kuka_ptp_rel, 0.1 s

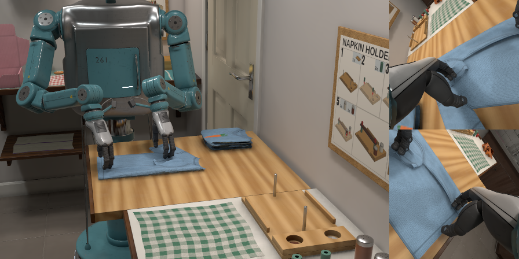R joints 42 13 -53 94 23 -84 32, 467 -31 33, -19 -8 -98, 91 37 -20, 58, tips 15 10 124, 21 83 125, 4 83 125. L joints 14 11 -28 118 -7 -106 53, 402 162 34, -18 -9 -98, -87 -45 21, 59, tips 15 -10 124, 21 -84 125, 4 -84 125. Torso joints 346. Base. Camera 2045 106 684, -94 10 -33, 11 99 -1

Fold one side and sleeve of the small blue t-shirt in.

R: PTP_REL {A1 0.11, A2 0.01, A3 0.09, A4 0.27, A5 0.10, A6 -0.34, A7 0.03}
R: GRIP(47.9)
R: SET_index({index_x 0.0, index_y -1.1, index_z 0.0})
R: SET_middle({middle_x 0.0, middle_y -1.1, middle_z 0.1})
L: PTP_REL {A1 0.31, A2 -0.02, A3 0.20, A4 0.40, A5 0.16, A6 -0.65, A7 -0.26}
L: GRIP(52.8)
L: SET_thumb({thumb_x 0.0, thumb_y 4.6, thumb_z 0.0})
L: SET_index({index_x 0.0, index_y -2.7, index_z 0.0})
L: SET_middle({middle_x 0.0, middle_y -1.9, middle_z 0.0})
